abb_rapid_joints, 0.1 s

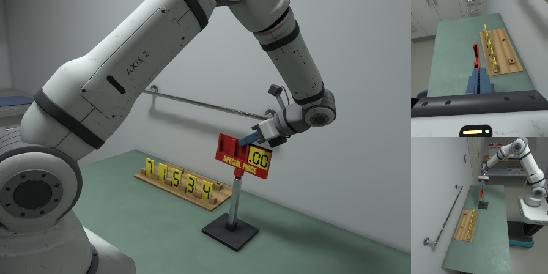R joints 26 36 96 -130 -79 -135, 586 -73 297, 8 79 -60, 100 -10 1, 3. Torso joints 580. Base. Camera -116 -381 540, 81 50 -30, 55 -83 10
MoveAbsJ [26.3,36.1,96.0,-130.2,-78.7,-135.2], vmax, fine, tool0;
g_MoveTo 2.6;
Set_torso [580.3];
Set_base [0.0,0.0,0.0];

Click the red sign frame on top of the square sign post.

MoveAbsJ [26.1,36.3,96.3,-130.5,-77.6,-135.5], vmax, fine, tool0;
g_MoveTo 0.1;
Set_base [-0.1,0.0,0.0];
